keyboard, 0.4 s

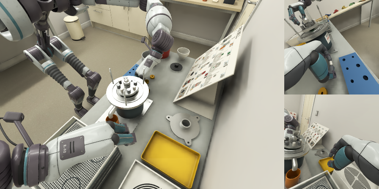R -62 360 135, 36 87 32, 89 -43 16, 15, tips 21 40 153, 30 76 154, 6 75 154. L -13 531 513, -21 98 0, 43 9 90, 10, tips 24 -36 133, 26 -77 135, 9 -55 80. Base. Camera 540, 0 77 63, 100 -1 0

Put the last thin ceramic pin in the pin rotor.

L> r12 x10
